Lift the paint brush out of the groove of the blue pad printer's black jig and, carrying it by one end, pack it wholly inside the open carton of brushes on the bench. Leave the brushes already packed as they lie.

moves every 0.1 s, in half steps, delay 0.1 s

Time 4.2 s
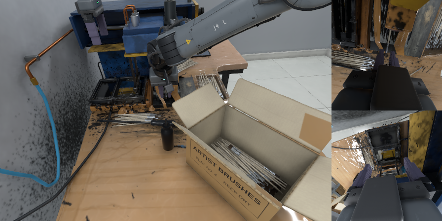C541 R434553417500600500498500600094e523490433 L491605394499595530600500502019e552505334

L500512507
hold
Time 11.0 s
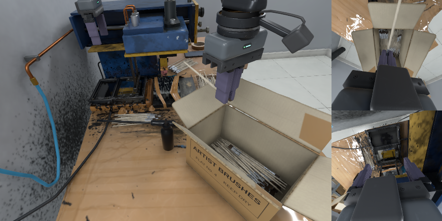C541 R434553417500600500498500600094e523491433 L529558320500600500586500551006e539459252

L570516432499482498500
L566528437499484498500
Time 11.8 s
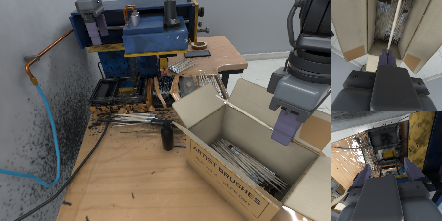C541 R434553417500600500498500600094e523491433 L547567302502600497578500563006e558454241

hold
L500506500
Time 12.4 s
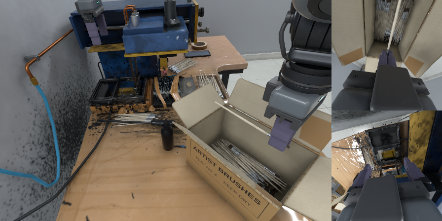C541 R434553417500600500498500600094e523491433 L547575303505600495578500562006e554460245

L500580504492502495500
L498588508492500495500
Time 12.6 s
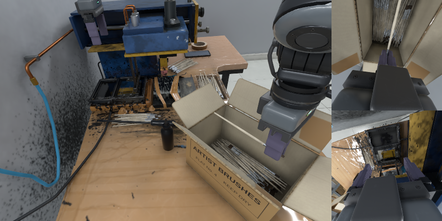C541 R434553417500600500498500600094e523491433 L548584303507599492579500562006e551466249

L496588509495500496500
L495580508496500498500e476548548
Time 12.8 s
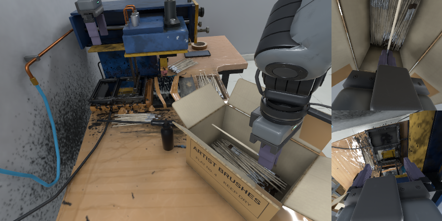C541 R434553417500600500498500600094e523491433 L547594304508599490579500562006e549473254

L496568505496500498500
L495558503
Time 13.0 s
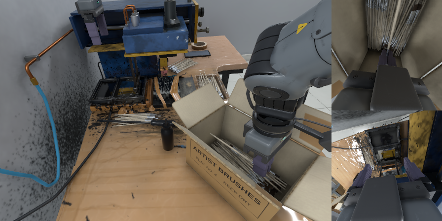C541 R434553417500600500498500600094e523490433 L547600305509599488579500562006e547475257

L498552501
L500546500
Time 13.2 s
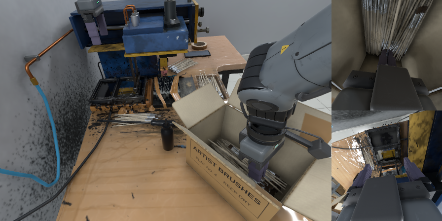C541 R434553417500600500498500600094e523490433 L546607305510599488579500562006e546481263

L500534500
L500520500
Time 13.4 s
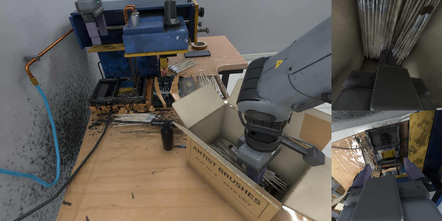C541 R434553417500600500498500600094e523490433 L546612305509599488579500562006e546483265

hold
L500502500
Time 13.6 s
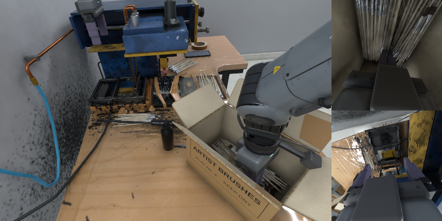C541 R434553417500600500498500600094e523490433 L547613305509599488579500562006e546483265

hold
hold
L500500500500500500513
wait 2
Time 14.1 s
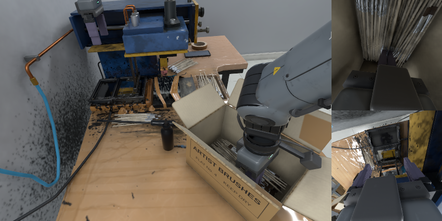C541 R434553417500600500498500600094e523490433 L546613305509599488579500562006e546484265

hold
hold
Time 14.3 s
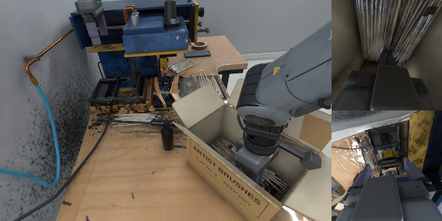C541 R434553417500600500498500600094e523490433 L546613305509599488579500562019e546484265

hold
L500492500
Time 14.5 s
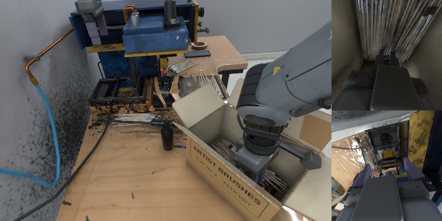C541 R434553417500600500498500600094e523490433 L546613305509599488579500562019e546484265

L500472500
L500450500500500500515
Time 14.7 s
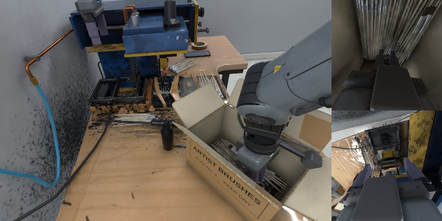C541 R434553417500600500498500600094e523490433 L547611305509599488579500562019e546483265

L499426498501500502500e500458460
L500408500504500502525e505446452
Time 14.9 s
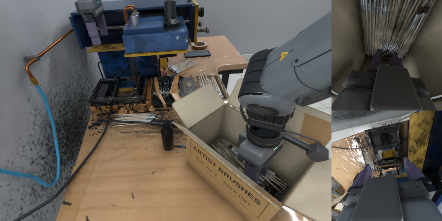C541 R434553417500600500498500600094e523491433 L546602305509599488579500562034e547478260

L501400497505500504500e515440445
L502398499508500505533e522436446
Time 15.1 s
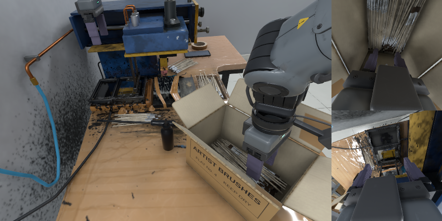C541 R434553417500600500498500600094e523491433 L546594305508599490579500562055e547474257

L500398500509500506500e527436450
L498404501509500506522e530440457
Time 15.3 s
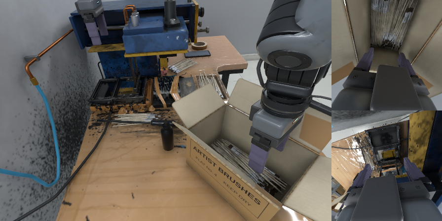C541 R434553417500600500498500600094e523491433 L546580305505600494579500562081e551464248

L500420500506500506500e526450467
L500440500504500502500
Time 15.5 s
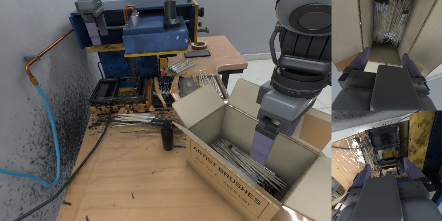C541 R434553417500600500498500600094e523491433 L546571305502600496579500562094e554458244

L500470500
hold
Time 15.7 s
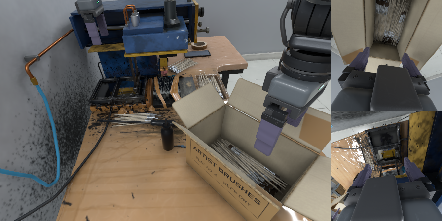C541 R434553417500600500498500600094e523491433 L546567305502600497579500562094e555456243

hold
hold
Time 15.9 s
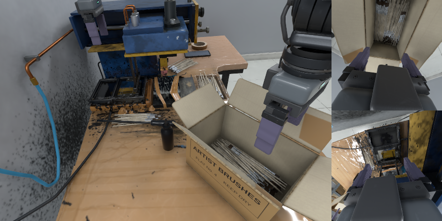C541 R434553417500600500498500600094e523491433 L546567305503600497579500562094e555456243

hold
hold
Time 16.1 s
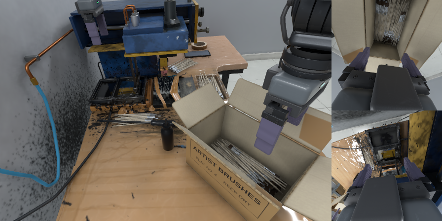C541 R434553417500600500498500600094e523491433 L546567305503600497579500562094e555456243

hold
hold
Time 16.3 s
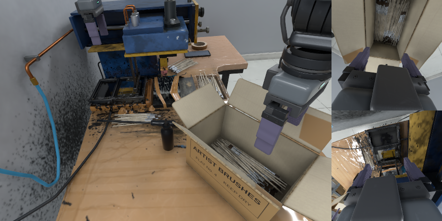C541 R434553417500600500498500600094e523491433 L546567305503600497579500562094e555456243

hold
hold
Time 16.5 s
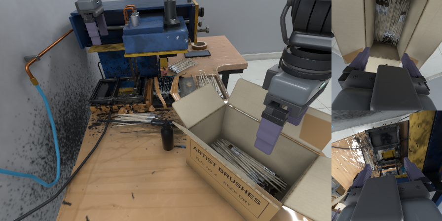C541 R434553417500600500498500600094e523491433 L546567305503600497579500562094e555456243

done
